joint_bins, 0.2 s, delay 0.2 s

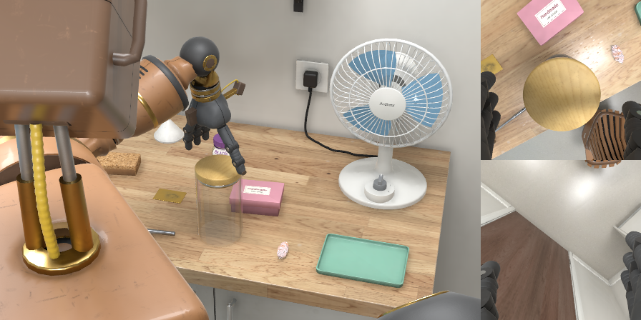R joints -7 143 119 -43 60 110, 435 -369 390, 0 0 -100, 0 100 0, 126, tips 0 -75 145, 23 74 147, 0 74 147, -23 74 147. L joints 27 57 82 -126 103 -87, 538 611 213, 15 2 -99, 18 -98 0, 126, tips 0 76 145, 23 -74 147, 0 -74 147, -23 -74 147. Torso joints 890. Camera -95 -657 1100, 40 74 -54, 88 -48 -1

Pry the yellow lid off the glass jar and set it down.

128 128 128 128 128 128 255 128 128 128 128 128 128 128 128 128 128 128 128 123 128 129 128 124 129 255 128 125 128 128 131 128 128 131 128 128 131 128 128
